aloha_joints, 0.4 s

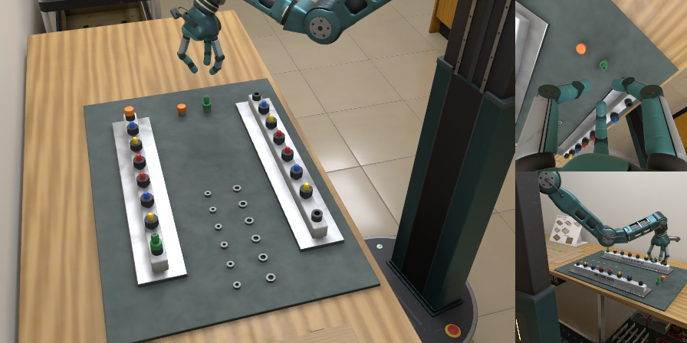R joints 51 39 73 28 -83 137, 459 -393 1019, 0 1 -100, -100 9 0, 37, tips 0 -27 152, 24 14 152, -23 14 152. Torso joints 800. Base. Camera 922 845 1804, -34 -67 -66, -90 44 0
[0.897, 0.673, 1.267, 0.490, -1.440, 2.394, 0.25, 0.000, -0.027, 0.152, 0.024, 0.014, 0.152, -0.023, 0.014, 0.152, 0.800, 0.000, 0.000, 0.000]

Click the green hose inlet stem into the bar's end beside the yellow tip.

[0.897, 0.678, 1.273, 0.489, -1.450, 2.398, 0.26, 0.000, -0.027, 0.152, 0.024, 0.013, 0.152, -0.024, 0.013, 0.152, 0.755, 0.000, 0.000, 0.000]
